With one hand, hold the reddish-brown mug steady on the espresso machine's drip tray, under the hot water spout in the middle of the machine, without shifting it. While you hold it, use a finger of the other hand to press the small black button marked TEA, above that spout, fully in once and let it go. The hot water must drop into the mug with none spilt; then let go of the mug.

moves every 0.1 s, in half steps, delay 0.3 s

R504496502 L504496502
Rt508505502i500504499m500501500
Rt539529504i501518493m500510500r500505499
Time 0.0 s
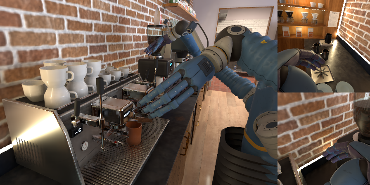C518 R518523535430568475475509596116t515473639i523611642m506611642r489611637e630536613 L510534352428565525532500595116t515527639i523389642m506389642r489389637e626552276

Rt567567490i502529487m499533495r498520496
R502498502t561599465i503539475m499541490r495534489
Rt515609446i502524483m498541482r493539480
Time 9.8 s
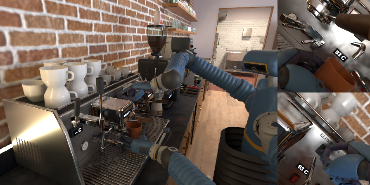C518 R492579444459590515418457537000t535590607i529612644m506531568r491528561e579533544 L498611438476505597597500524079t515507643i523413642m506413642r490412638e581593284

R558482481i501507497
R560476481i500498501
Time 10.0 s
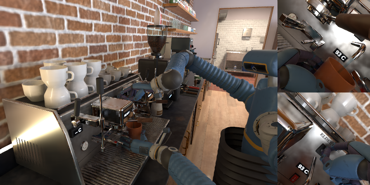C518 R493580444459590515418457537000t535590607i529613643m506531568r491528561e579533544 L498612438476505597597500524079t515507643i523413642m506413642r490412638e581593284

R554468484i499495502
R550462484i499495502
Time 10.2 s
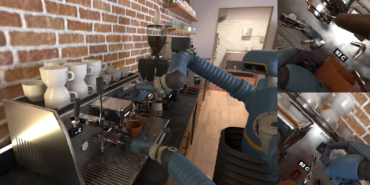C518 R498579442460590515418457538000t535590607i531624640m506531568r491528561e580532544 L498612438476505597597500524079t515507643i523413642m506413642r490412638e581593284

R550452484i499497501e526448481
R552444484e539428475
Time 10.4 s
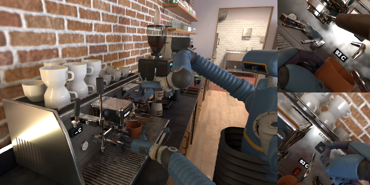C518 R504577440459590515418457538000t535590607i531622640m506531568r491528561e581530543 L498611438476505597597500524079t515507643i523413642m506413642r490412638e581593284

R555434486e555410471
R555428486e549426474
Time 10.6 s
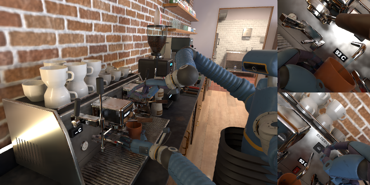C518 R509573439459590515418457538000t535590607i530619641m506531568r491528561e582527543 L498612438476505597597500524079t515507643i523413642m506413642r490412638e581593284

R553422486e546438478
R547430488e550438476
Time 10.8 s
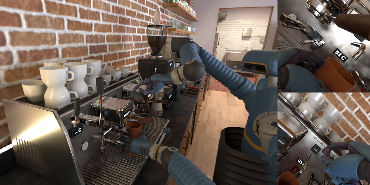C518 R514567437459590515418457538000t535590607i529618642m506531568r491528561e587519541 L498611438476505597597500524079t515507643i523413642m506413642r489412638e581593284

R530454495e538452479
R514480498e514480486
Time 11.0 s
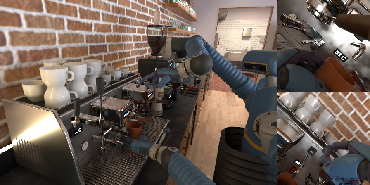C518 R519559435459590515418457538000t535590607i529618642m506531568r491528561e593510539 L498611438476505597597500524079t515507643i523413642m506413642r489412638e581593284

hold
hold
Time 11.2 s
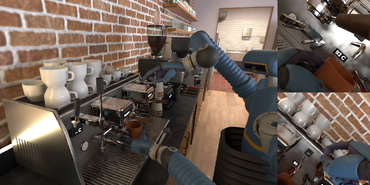C518 R523554434459590515418457538000t535590607i529618642m506531568r491528561e598503537 L498612438476505597597500524079t515507643i523413642m506413642r490412638e581593284

hold
hold
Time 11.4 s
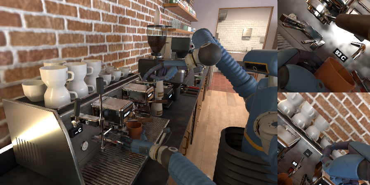C518 R524552434460590515418457538000t535590607i529618642m506531568r491528561e601500536 L498612438476505597597500524079t515507643i523413642m506413642r489412638e581593284

hold
hold
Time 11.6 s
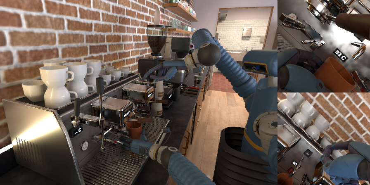C518 R524552434460590515418457538000t535590607i529618642m506531568r491528561e601500536 L498612438476505597597500524079t515507643i523413642m506413642r490412638e581593284

Lt501488503i500509500
hold
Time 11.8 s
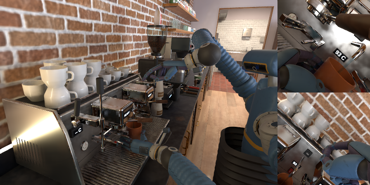C518 R524552434460590515418457538000t535590607i529618642m506531568r491528561e601500536 L498612438476505597597500524079t515507643i523413642m506413642r490412638e581593284

hold
hold
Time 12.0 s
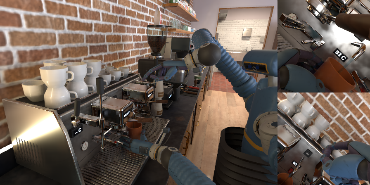C518 R524552434460590515418457538000t535590607i529618642m506531568r491528561e601500536 L498612438476505597597500524079t515507643i523413642m506413642r490412638e581593284

hold
hold
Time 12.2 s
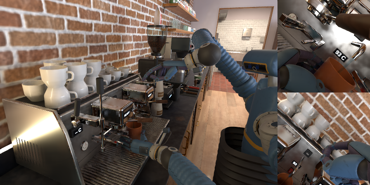C518 R524552434460590515418457538000t535590607i529618642m506531568r491528561e601500536 L498612438476505597597500524079t515507643i523413643m506413642r490412638e581593284

hold
hold
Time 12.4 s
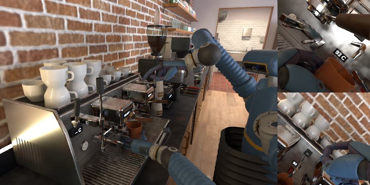C518 R524552434460590515418457538000t535590607i529618642m506531568r491528561e601500536 L498612438476505597597500524079t515506643i523413643m506413642r490412638e581593284

hold
hold
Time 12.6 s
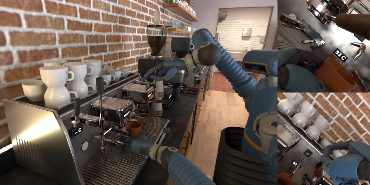C518 R524552434460590515418457538000t535590607i529618642m506531568r491528561e601500536 L498612438476505597597500524079t515506643i523413643m506413642r490412638e581593284

hold
hold
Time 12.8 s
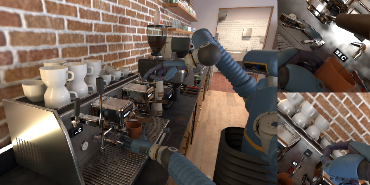C518 R524552434460590515418457538000t535590607i529618642m506531568r491528561e601500536 L498612438476505597597500524079t515506643i523413643m506413642r490412638e581593284

hold
hold
